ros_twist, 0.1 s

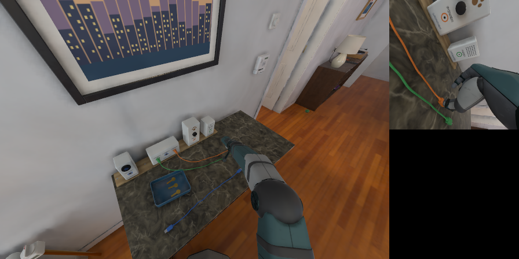R 326 716 64, 46 16 -88, -18 98 9, 20, tips 15 23 124, 15 72 125, 6 43 74. Base. Head 75 45. Camera -39 252 769, 18 68 -71, 97 -26 0

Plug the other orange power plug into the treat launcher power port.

twist: {linear: {x: 0.094, y: 0.043, z: -0.037}, angular: {x: -0.16, y: -0.35, z: 0.26}}
gripper: {position: 0.019}
thumb: {thumb_x: 0.000, thumb_y: 0.000, thumb_z: 0.000}
index: {index_x: 0.000, index_y: 0.000, index_z: 0.000}
middle: {middle_x: 0.000, middle_y: 0.000, middle_z: 0.000}
cmd_vel: {linear: {x: 0.000, y: 0.000}, angular: {z: 0.00}}
head: {pan: 0.00, tilt: 0.00}
